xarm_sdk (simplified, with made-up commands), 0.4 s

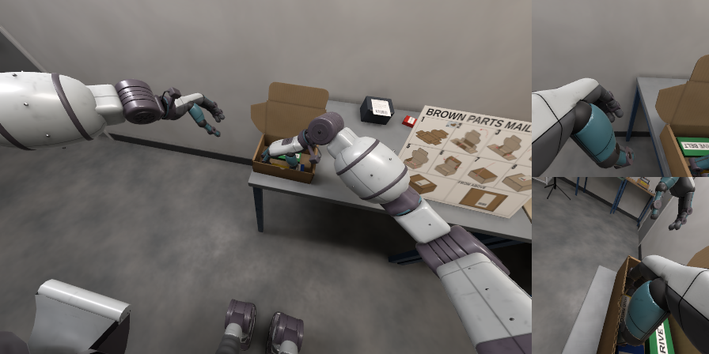R 609 61 805, -8 2 -100, 15 99 0, 66, tips 22 15 153, 30 100 154, 6 102 154. L 667 312 935, 14 -56 -82, -97 -24 0, 64, tips 22 -16 153, 30 -99 154, 6 -100 154. Base. Camera 203 16 1380, 53 13 -84, 23 -97 0
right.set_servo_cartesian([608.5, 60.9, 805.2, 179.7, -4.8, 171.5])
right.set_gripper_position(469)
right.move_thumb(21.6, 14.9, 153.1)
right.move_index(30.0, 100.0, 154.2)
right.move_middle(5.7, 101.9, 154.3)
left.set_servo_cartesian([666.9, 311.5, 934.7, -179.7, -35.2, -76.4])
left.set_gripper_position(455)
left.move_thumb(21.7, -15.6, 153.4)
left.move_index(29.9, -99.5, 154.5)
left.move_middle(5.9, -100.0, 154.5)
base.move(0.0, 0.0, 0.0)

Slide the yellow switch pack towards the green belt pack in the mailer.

right.set_servo_cartesian([614.1, 70.4, 807.6, 179.7, -4.8, 171.5])
right.set_gripper_position(362)
right.move_thumb(21.5, 25.2, 152.4)
right.move_index(30.0, 93.2, 153.7)
right.move_middle(5.8, 95.2, 153.7)
left.set_servo_cartesian([666.6, 311.6, 935.0, -179.7, -35.2, -76.4])
left.set_gripper_position(450)
left.move_thumb(21.7, -15.5, 153.3)
left.move_index(29.9, -99.3, 154.7)
left.move_middle(5.9, -99.7, 154.0)
base.move(-0.1, -0.1, 0.0)
